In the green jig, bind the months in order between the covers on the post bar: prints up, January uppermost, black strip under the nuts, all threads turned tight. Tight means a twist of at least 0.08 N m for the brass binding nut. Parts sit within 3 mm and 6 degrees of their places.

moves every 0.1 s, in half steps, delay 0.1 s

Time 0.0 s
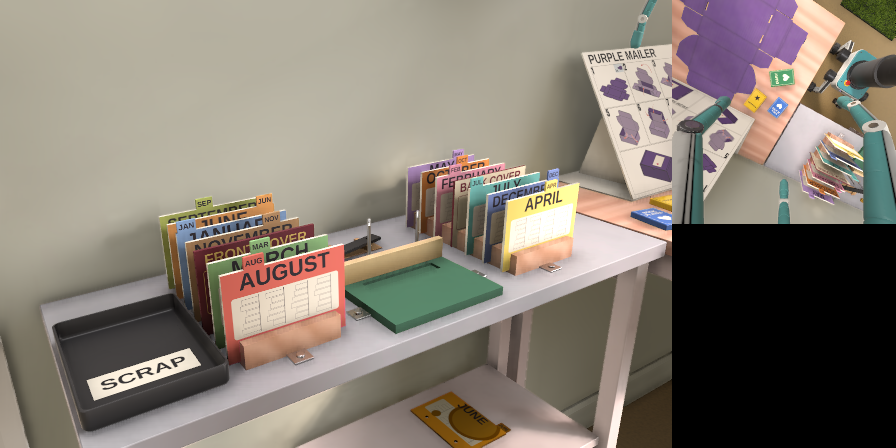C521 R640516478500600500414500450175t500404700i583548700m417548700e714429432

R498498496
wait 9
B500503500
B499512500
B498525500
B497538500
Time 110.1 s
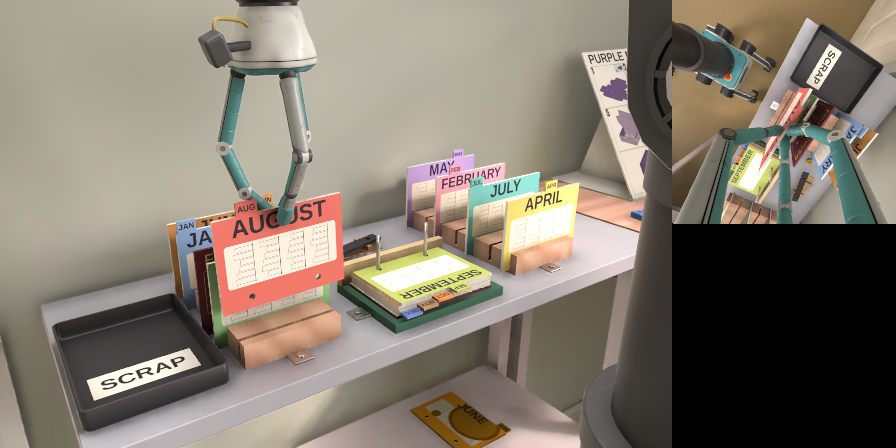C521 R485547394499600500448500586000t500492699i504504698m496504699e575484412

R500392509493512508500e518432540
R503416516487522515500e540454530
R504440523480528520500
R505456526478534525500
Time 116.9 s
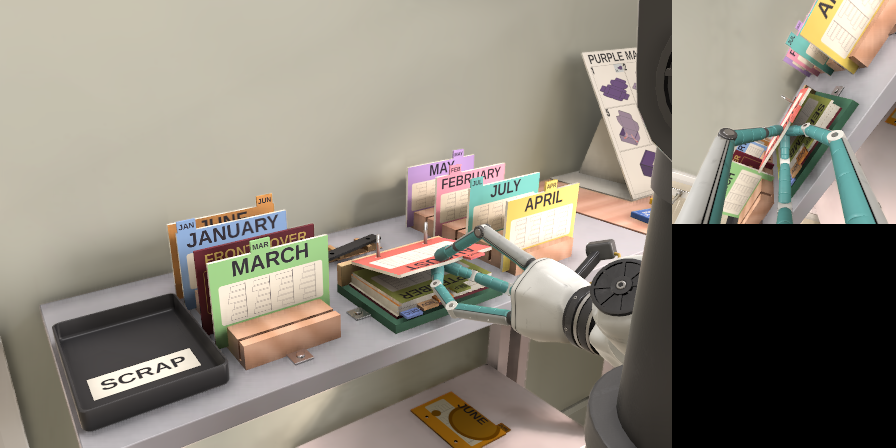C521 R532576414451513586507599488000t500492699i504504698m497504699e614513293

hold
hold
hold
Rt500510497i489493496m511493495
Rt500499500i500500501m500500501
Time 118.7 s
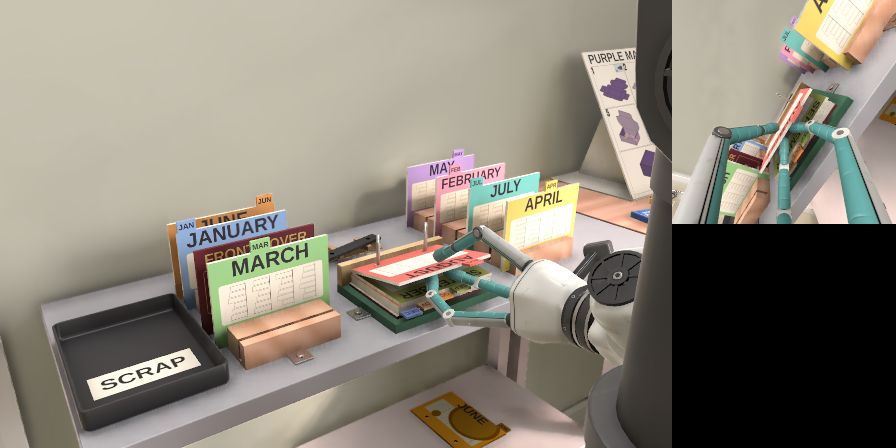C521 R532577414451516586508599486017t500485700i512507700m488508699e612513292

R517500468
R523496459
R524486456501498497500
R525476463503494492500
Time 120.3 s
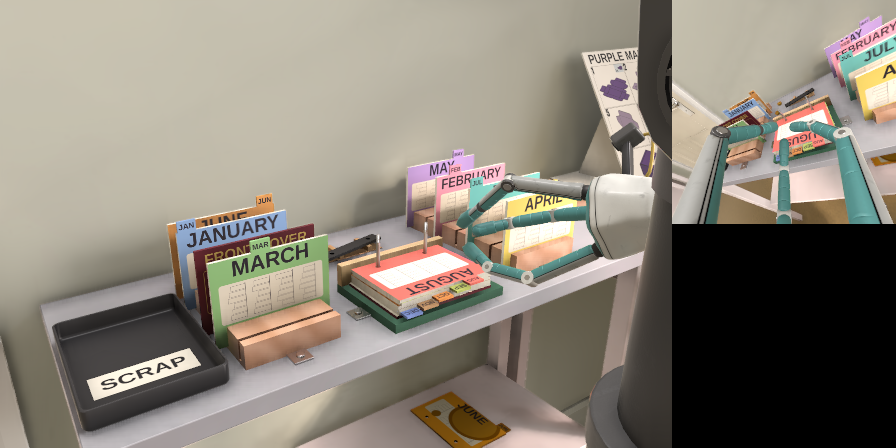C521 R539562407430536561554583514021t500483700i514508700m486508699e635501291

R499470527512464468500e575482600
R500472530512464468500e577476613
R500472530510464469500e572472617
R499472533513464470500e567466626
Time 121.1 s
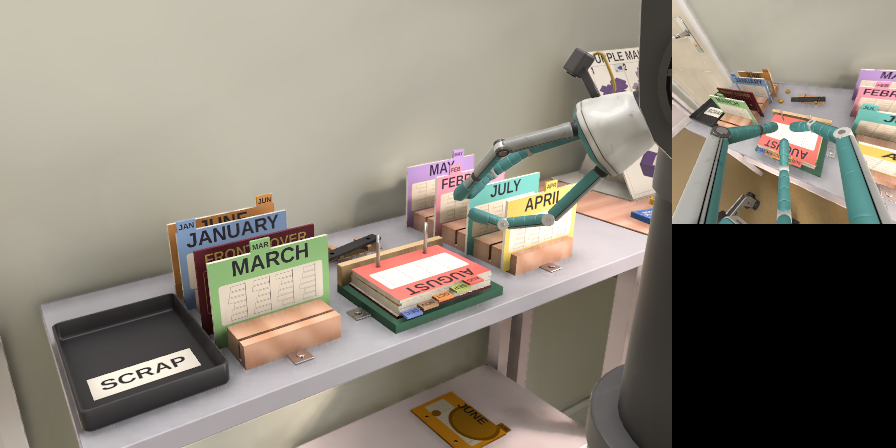C521 R540555416425556537566556550021t500483700i514508700m486508699e657493326

R501478541513462470500e536424648
R499480542513464470500e525418649
R499482542513464470500e514414645
R500484544515462469500e505414638
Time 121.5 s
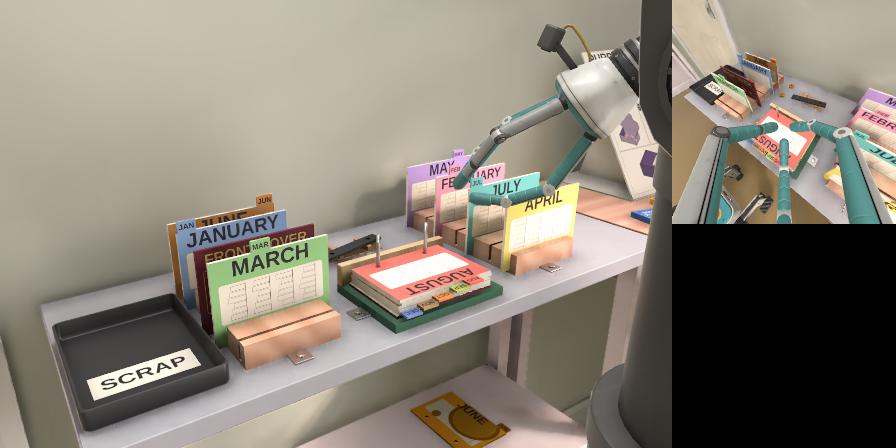C521 R541552423429566525562540568021t500483700i514508700m486508699e663483349

R503484545516462471500
R503484547514462472500
R505486546513464470500
R508486547513464470500
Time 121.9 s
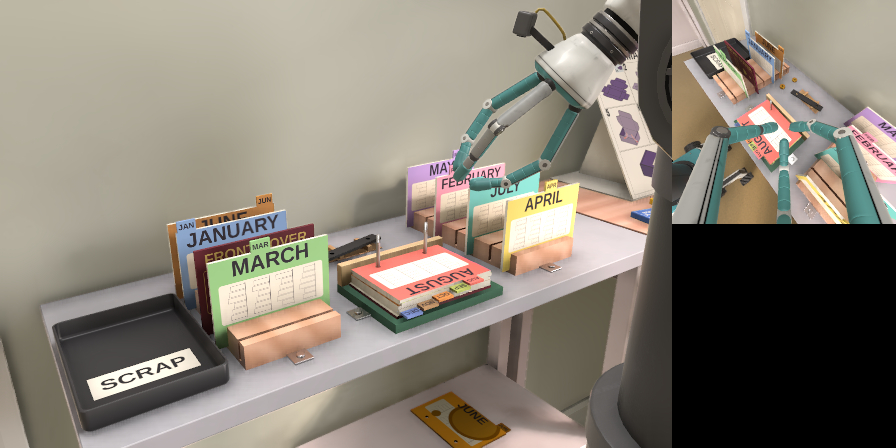C521 R542550430437575517551524583021t500483700i514508700m486508699e663471370

R508488547513462470500
R508490547513462470500
R507492545511462471500
R509494544511462471500
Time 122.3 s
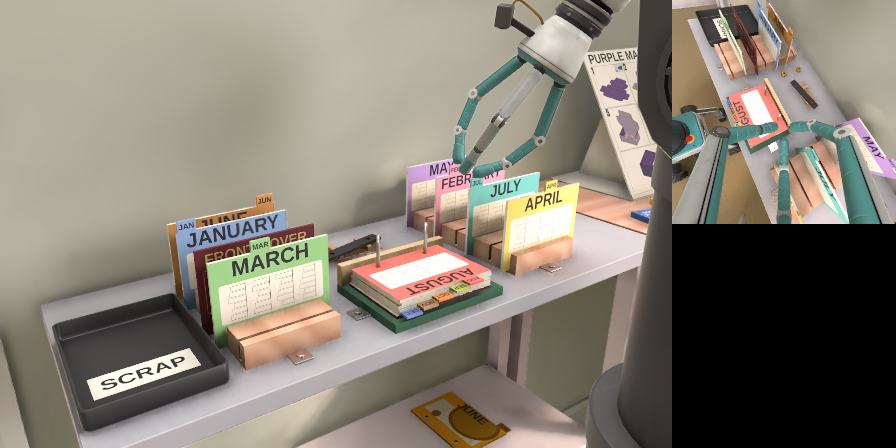C521 R544550438448585510535510593021t500483700i514508700m486508699e658467382

R511494545511462471500
R513496544511460471500
R515498544511460471500
R517502543509460472500
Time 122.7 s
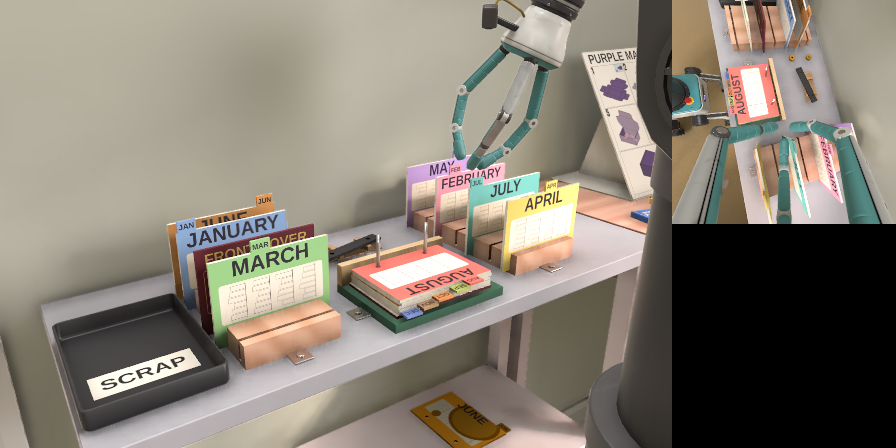C521 R547550446461592505513500599021t500483700i514508700m486508699e651470389

R521504541509460472500
R522504540509460472500
R524504540507460473500
R525508537506460473500
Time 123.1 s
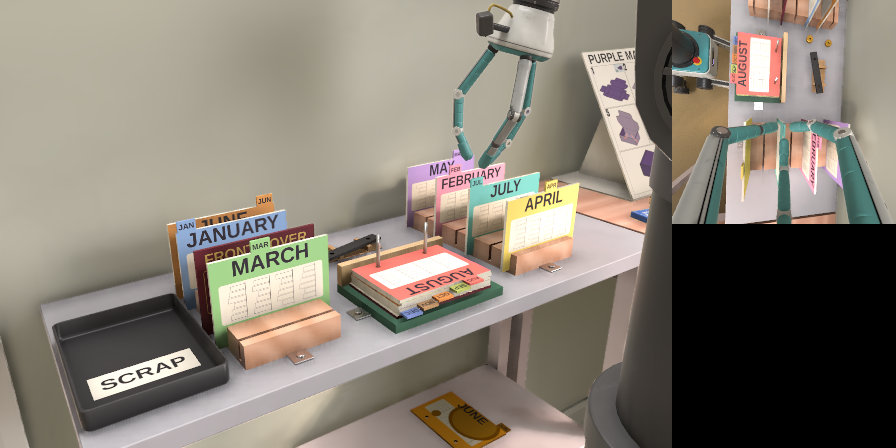C521 R552551453475597502489495599021t500483700i514508700m486508699e644473395

R529510535506460473500
R530510533504458474500
R534510531504458474500
R531510526501462478500
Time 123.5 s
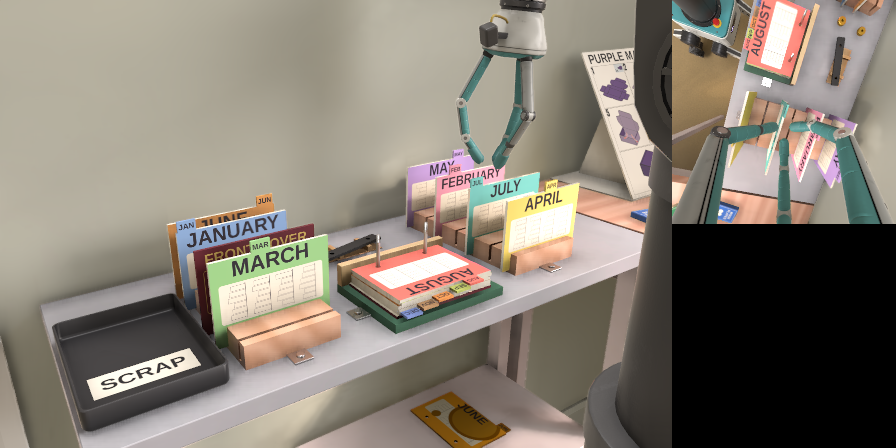C521 R558554459490599500465496594021t500483700i514508700m486508699e637474400

R527510521501468482500
R519506513501478488500
R509502505501488493500
hold
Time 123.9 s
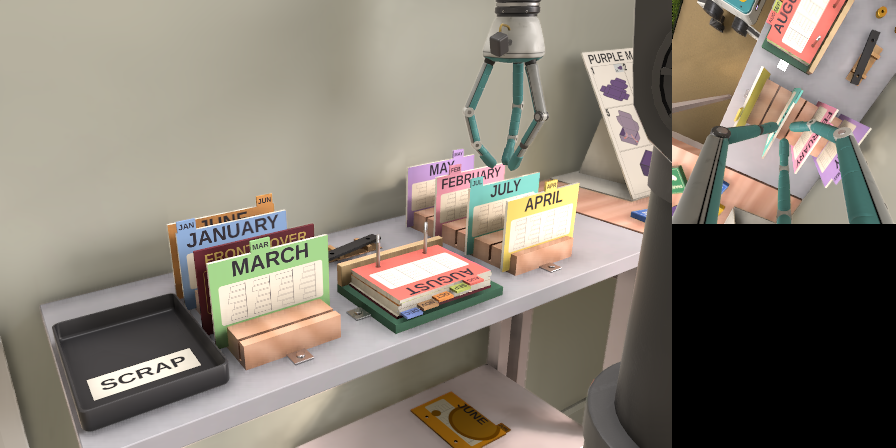C521 R563556463499600500449500586021t500483700i514508700m486508699e633474403

hold
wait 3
R502496495
hold
hold
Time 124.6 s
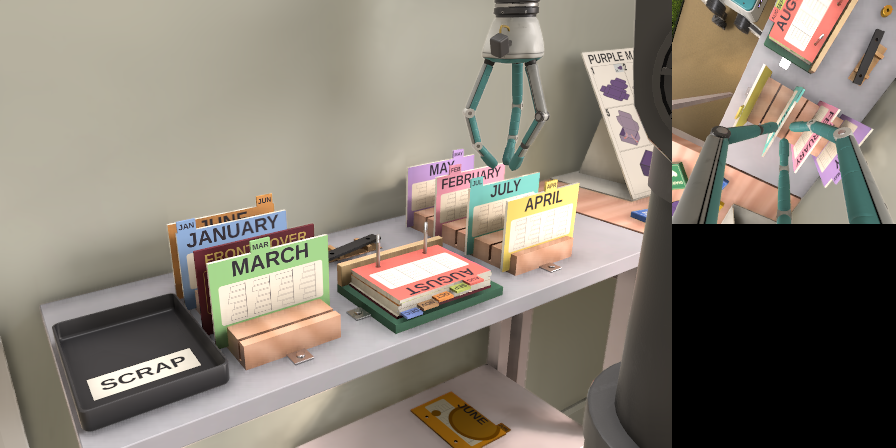C521 R563556463500600500448500586021t500483700i514508700m486508699e632474403

hold
R498498496
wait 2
R498508496
R498520496
R498534496
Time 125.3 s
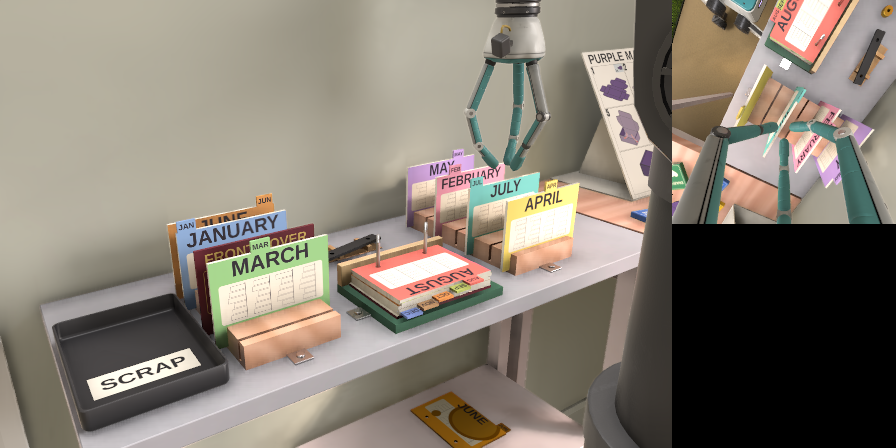C521 R563556463500600500448500586021t500483700i514508700m486508699e633474403

R498540496t500503500i497498500m502499500
R498538496t500505500i495497500m504498500
R499532498t500505500
R499520498t500505500i495497500m504498500
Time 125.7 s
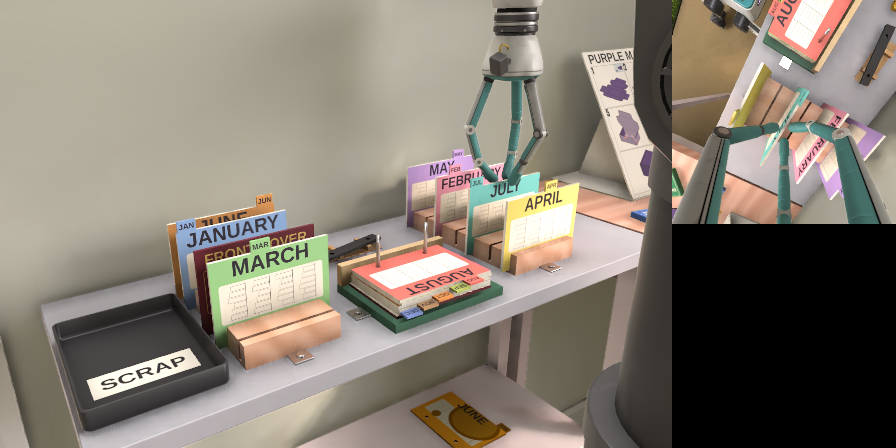C521 R563562463500600499448501586015t500486700i512507700m487508699e631477402

Rt500505500i495497500m504498500
Rt500505500i495497500m503498500
Rt500500499i500500499m504497500
Rt500500499m504497500
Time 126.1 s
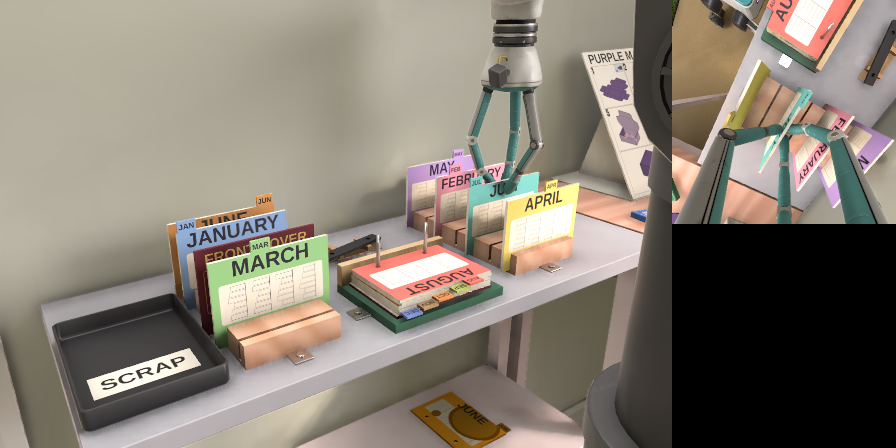C521 R563565463500600500448500586006t500491700i507505700m492505699e631478402

Rm504497500
R498484496i500499500m501499500
R498462496t500507498i491494497m508494496
R499430498t500515494i482489492m517489491
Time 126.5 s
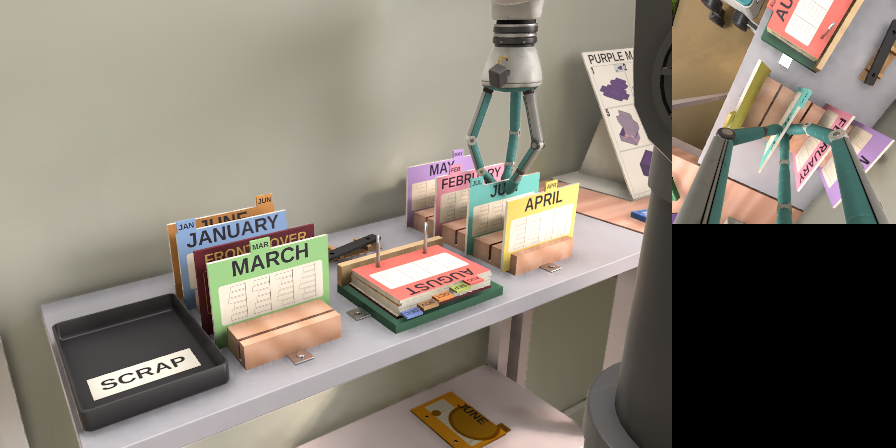C521 R563565463500600500448500586005t500490700i507505699m494504700e631478402

R499398498t500520492i478486489m523486488
R499378498i479487489
R498366496i479487489
R496374495495504504500m522486488
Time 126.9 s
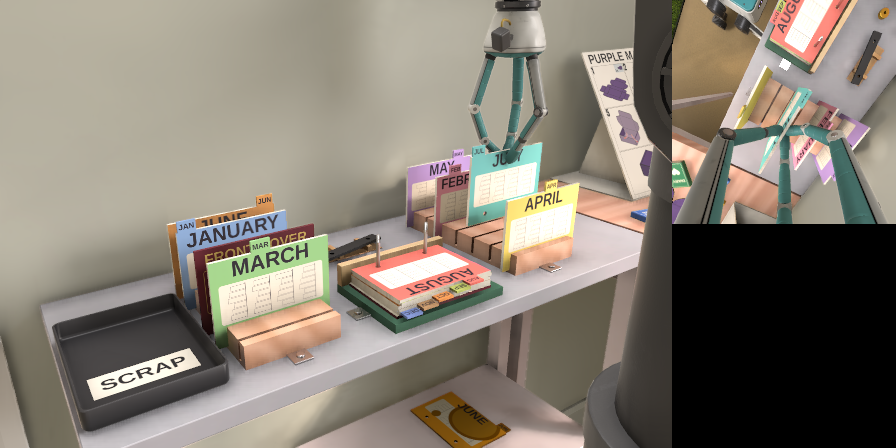C521 R563551463500600500448500586000t500492699i504503698m496503699e633473403

R491386495493508510500
R485408491488514518500
R480428489485522524500
R477444488480526529500e521476497
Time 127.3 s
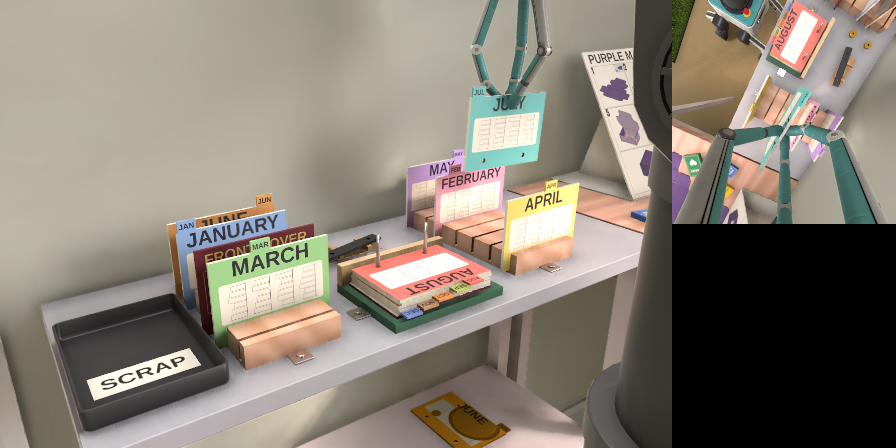C521 R562532462495600497452500588000t500492699i504503698m496503699e636467405

R475458487479530531500
R476466486477530532500
R476474485478530534500
R477480482478530534500
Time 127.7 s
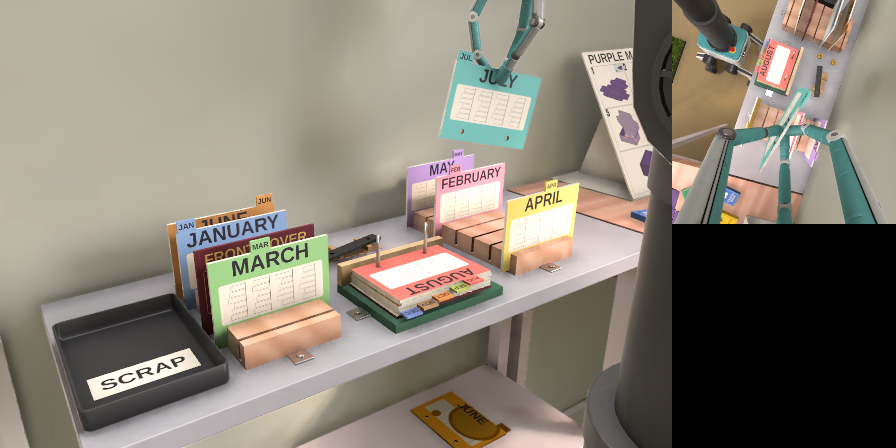C521 R557524460477597488466503594000t500492699i504503698m496503699e639463404

R478486481479530531500
R478490479479532531500
R479496479479532531500
R479500479477532532500
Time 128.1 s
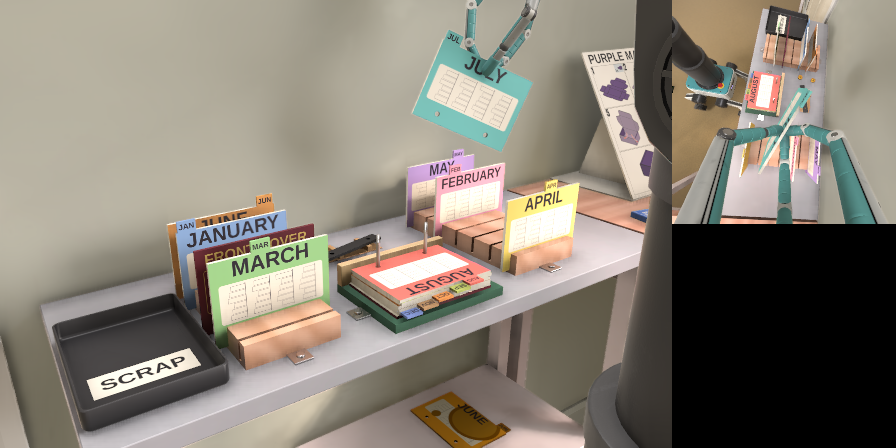C521 R551521457457589483482510598000t500492699i504503698m496503699e644462401

R481504478478530530500
R481508478478530530500
R480514476478532530500
R481518473476532530500
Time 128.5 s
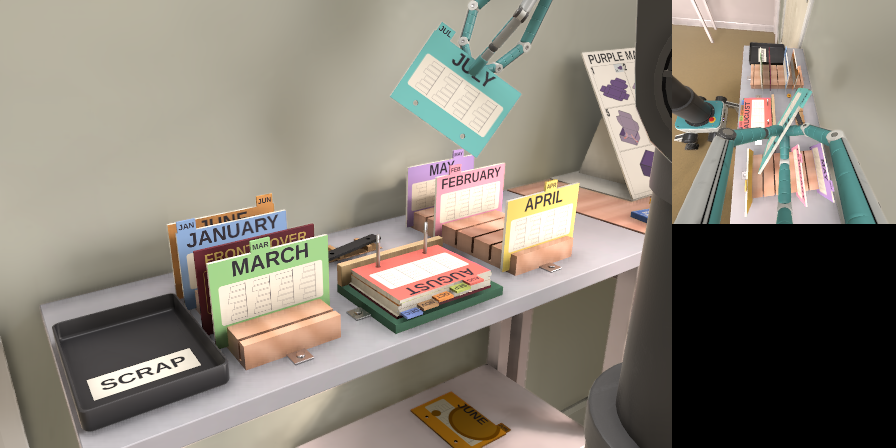C521 R547521454439577482497521598000t500492699i504503698m496503699e650461396

R483520472476532530500
R483524472478532530500
R482526471478532530500
R484530470477532528500
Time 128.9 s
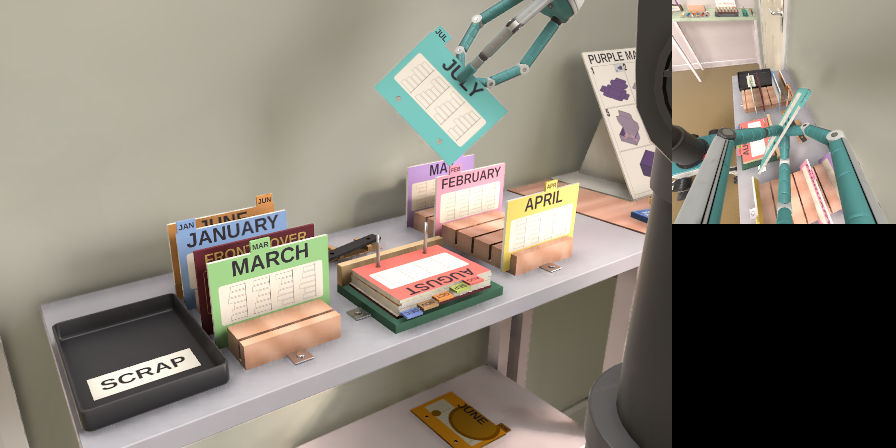C521 R543524450423562485510535593000t500492699i504503698m496503699e655460390

R486532469477534528500
R486534469477534528500
R485536467477534528500
R484538465477532528500
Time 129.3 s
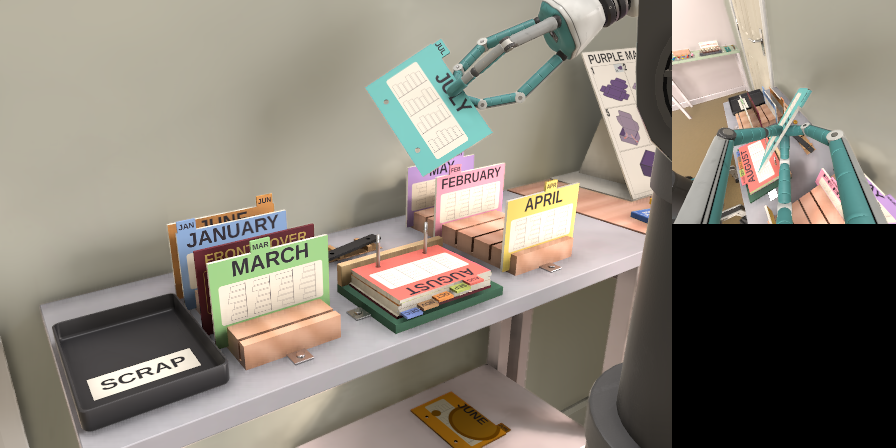C521 R540528446412547494521549585000t500492699i504503698m496503699e659461385

R486540464476532528500
R486540464475534527500
R485540463477534526500
R487540462477534526500e494590408
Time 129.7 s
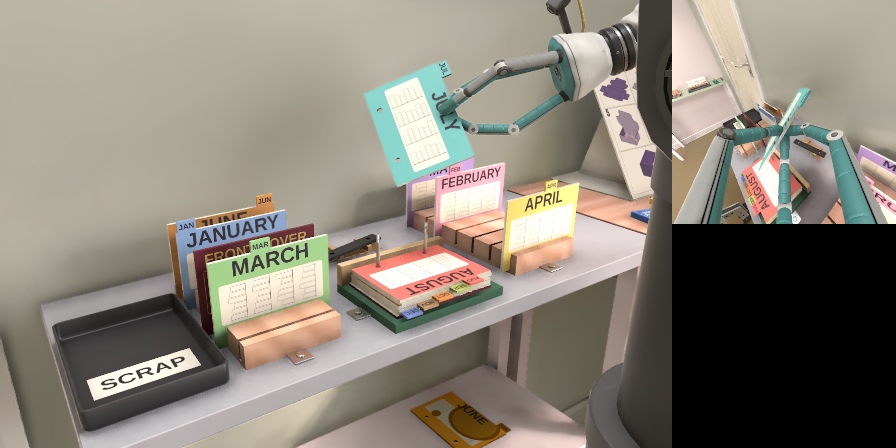C521 R537534442406532506526564572000t500492699i504503698m496503699e661469376

R486542460477534526500e488598394
R488542459477536526500
R488542459478536523500e473594381
R488542459478536523500e464590376
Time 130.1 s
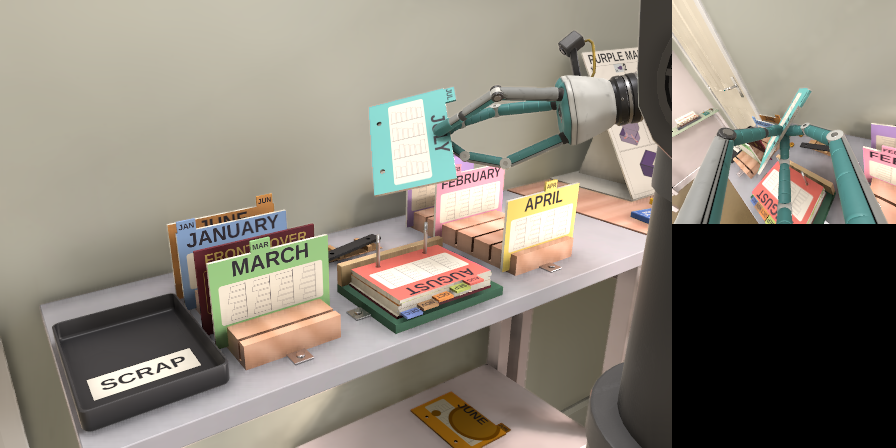C521 R535541437404520522529577557000t500492699i504503698m496503699e659484361

R490542458478536523500
R490542458476536524500
R490540458476536524500
R490540458478538523500e432562368
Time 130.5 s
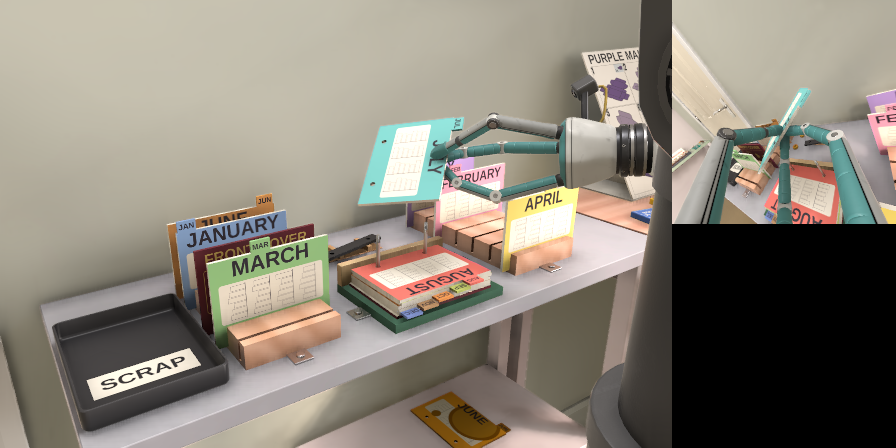C521 R533548431409511539528588540000t500492699i504503698m496503699e653498341

R491538456477538521500e423556363
R493536455477538521500e418548366
R491534456479538521500
R494534457479540521500
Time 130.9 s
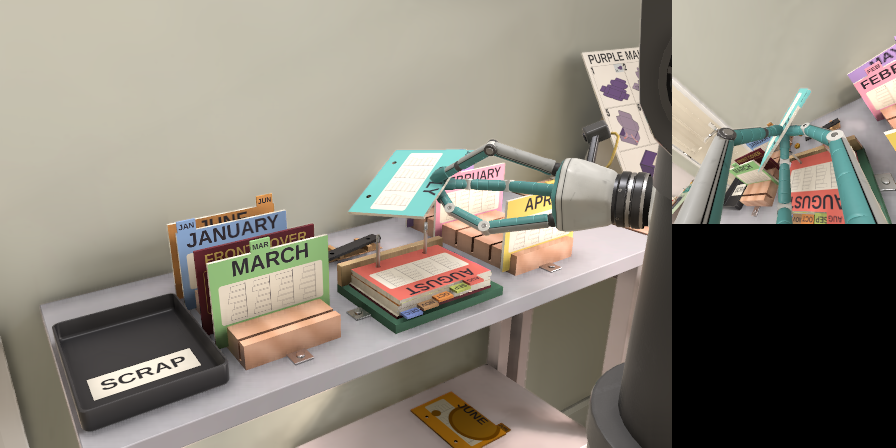C521 R532554426418506557522595522000t500492699i504503698m496503699e641507319

R492532458478540519500
R493530455478540519500e393510379
R494526457480538518500e384502383
R495524460481536515500e388496397
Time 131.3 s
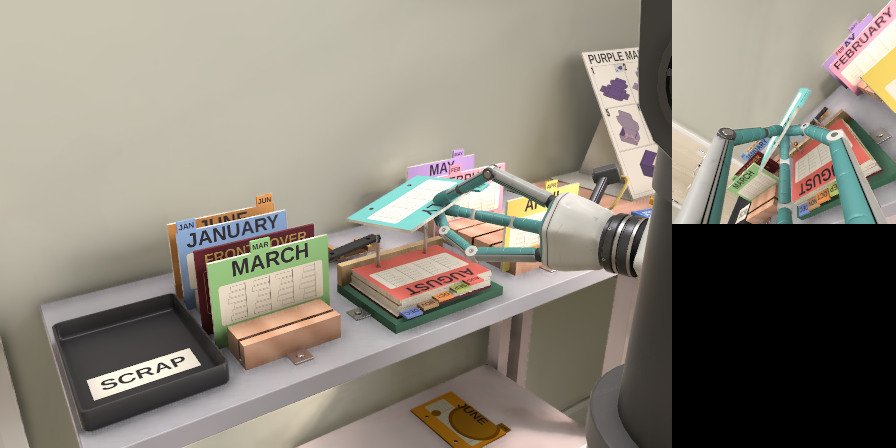C521 R532560420432505574514599505000t500492699i504503698m496503699e625511299

R497518469484530514500e405492420
R496512477489522509500e434492446
Re464494472
hold
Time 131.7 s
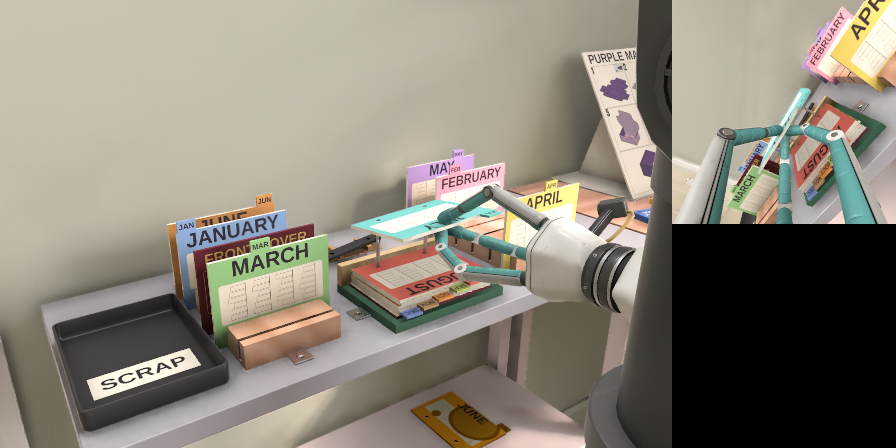C521 R533563414446508584505600494000t500492699i504503698m496503699e607510284

hold
hold
hold
hold
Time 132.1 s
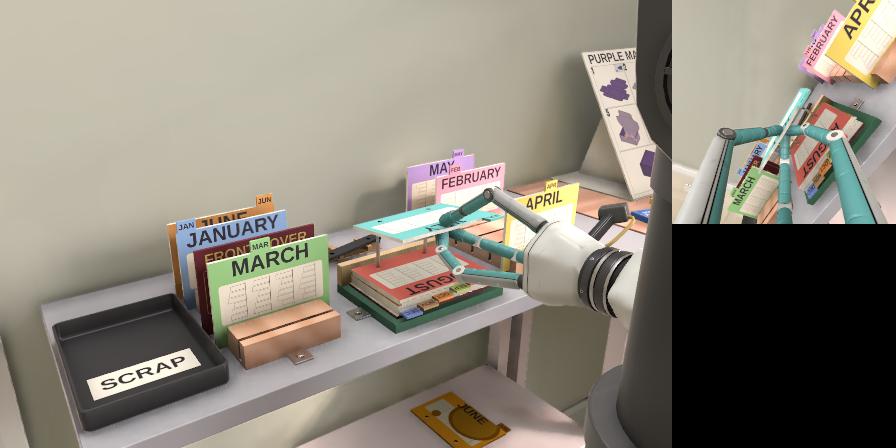C521 R533564414448508585504600493000t500492699i504503698m496503699e605510282

hold
R496500500
R496500502
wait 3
R497504499
R497510499503500501500
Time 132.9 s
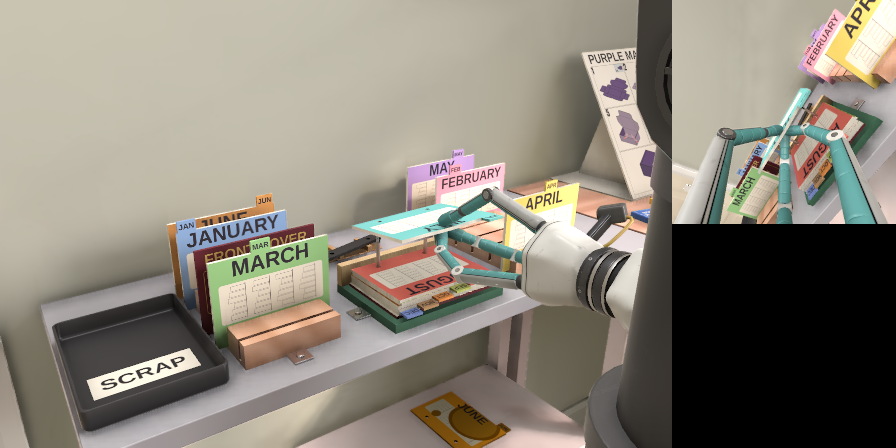C521 R533564414448508585504600493000t500492699i504503698m496503699e605510283

R496518500504500505500
R496520502504500505500
R498522501
R498522501
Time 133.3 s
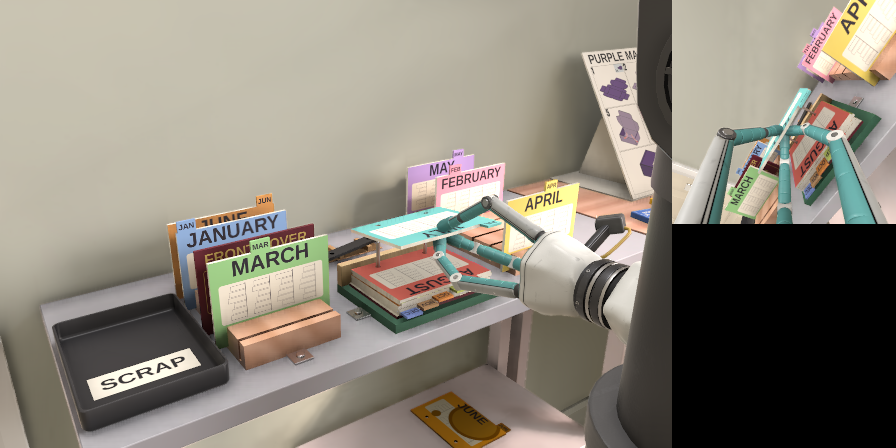C521 R532566414448506585502600495000t500492699i504503698m496503699e601511283

R499526498495502498500
R497530499488502492500
R498534501482500488500
R498534501481500487500
